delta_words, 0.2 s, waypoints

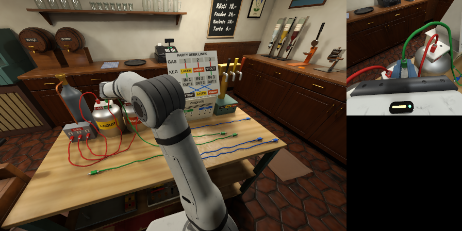R -236 344 681, 20 50 84, 97 0 -23, 15. Base. Camera 1396, 0 60 80, 100 0 0

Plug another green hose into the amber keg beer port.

R down 5 close 15 B500500500
